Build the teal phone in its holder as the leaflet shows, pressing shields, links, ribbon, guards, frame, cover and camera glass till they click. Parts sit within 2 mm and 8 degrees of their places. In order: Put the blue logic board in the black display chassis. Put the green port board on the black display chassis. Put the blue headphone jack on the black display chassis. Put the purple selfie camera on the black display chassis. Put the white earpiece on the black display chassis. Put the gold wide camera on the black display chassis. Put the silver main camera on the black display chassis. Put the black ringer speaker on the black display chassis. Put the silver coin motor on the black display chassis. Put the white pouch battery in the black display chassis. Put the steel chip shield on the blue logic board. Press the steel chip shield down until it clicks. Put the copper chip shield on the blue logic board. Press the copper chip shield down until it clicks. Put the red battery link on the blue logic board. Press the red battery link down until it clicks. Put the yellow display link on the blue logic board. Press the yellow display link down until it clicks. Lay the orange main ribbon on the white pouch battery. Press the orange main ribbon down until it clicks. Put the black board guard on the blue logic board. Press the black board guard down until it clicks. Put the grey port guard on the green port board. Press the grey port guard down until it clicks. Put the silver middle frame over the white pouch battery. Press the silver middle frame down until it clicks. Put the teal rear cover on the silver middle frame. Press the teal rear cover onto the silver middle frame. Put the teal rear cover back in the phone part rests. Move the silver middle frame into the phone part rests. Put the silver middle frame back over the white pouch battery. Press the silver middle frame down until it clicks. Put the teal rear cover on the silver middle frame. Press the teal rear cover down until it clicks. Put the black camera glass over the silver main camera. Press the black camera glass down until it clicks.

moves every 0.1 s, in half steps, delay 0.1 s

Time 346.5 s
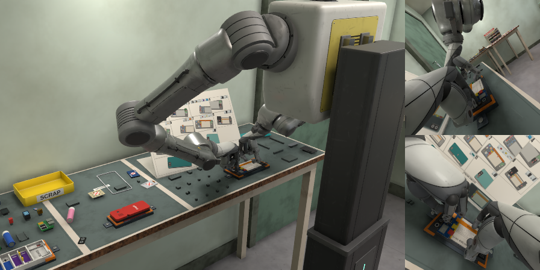C521 R551664599511599488437516576014t516529622i518572624m507547580r489543571e640591622 L536666588534590528431544443000t522452587i519452633m507453580r489456571e458590499

Li502508496
Li502511495
Li502511495
R499500498 L498524494i501512494
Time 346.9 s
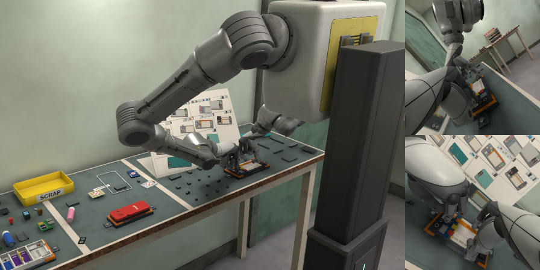C521 R550664599511599488437516576014t516529622i518572624m507547580r489543571e640591622 L536666589535590528431544442000t522452587i520452633m507453580r489456571e458590499

L497520497i501509495
L496514499
L496508499499500502500i503511495
L497502497
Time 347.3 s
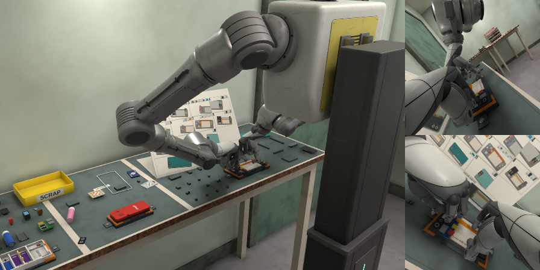C521 R550664599511599487437516576014t516529622i518572624m507547580r489543571e640591622 L536665589534590527431544442000t522452587i519453632m507453580r489456571e458590499

L497496497i503511495
L499490496
L499480496i503507496
L498472494i499499501
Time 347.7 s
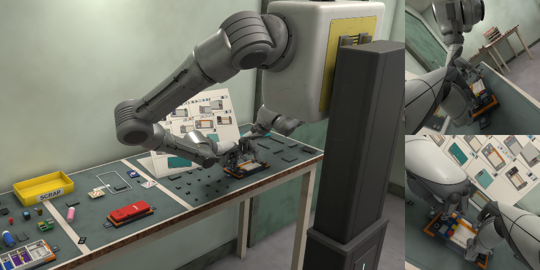C521 R550664599511599487437516576014t516529622i518572624m507547580r489543571e640591622 L536663589533590527431543442000t522453587i521461629m507453580r489456571e457589499

L493468492i498494503
L487470483499500502500i498493503
L477474472497500503500i499494502
L461472455495500506500i499495502
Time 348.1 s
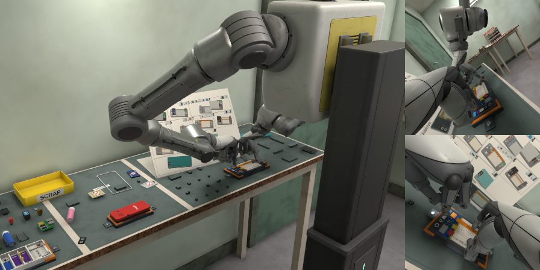C521 R550664599511599487437516576014t516529622i518572624m507547580r489543571e640591622 L532657585531591526430541441000t522453587i519452633m507453580r489456571e452584496

L446466441494500508500i499495502
R494498494e487498504 L435464432492500509500i500498501
R482498489 L430470427490502509500i500499500
R469500487 L424480429490502509500
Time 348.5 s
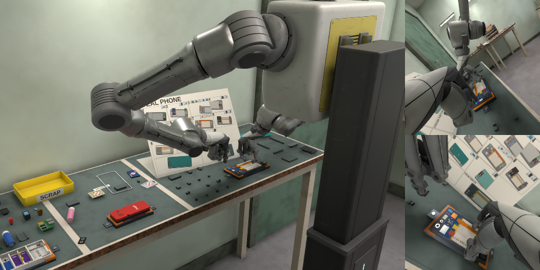C521 R549664598511599488437516576014t516529622i518572624m507547580r489543571e638591622 L520651573526594522428534440000t522452587i519449634m507453580r489456571e442571487

R461500483 L422488430490500509500
R461500481 L420492430490500509500i500501500
R469500482 L422494430490500509500i500500501
R482500489 L421494432490502509500
